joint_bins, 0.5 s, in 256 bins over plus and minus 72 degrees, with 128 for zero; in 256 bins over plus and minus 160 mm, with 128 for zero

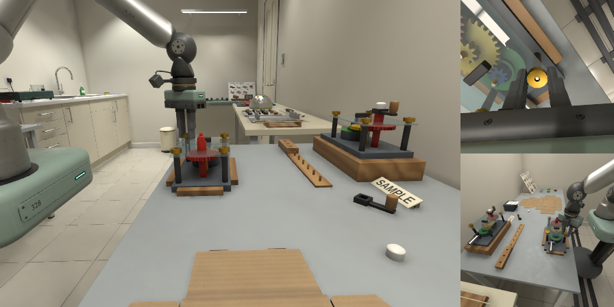R joints -92 41 -68 122 50 53 121, 367 263 896, 0 0 -100, -81 59 0, 24. Torso joints 492. Base. Camera 451 -409 1029, 5 96 -28, 100 -6 -1

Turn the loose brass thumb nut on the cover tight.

140 114 147 128 110 117 53 89 128 128 128 128
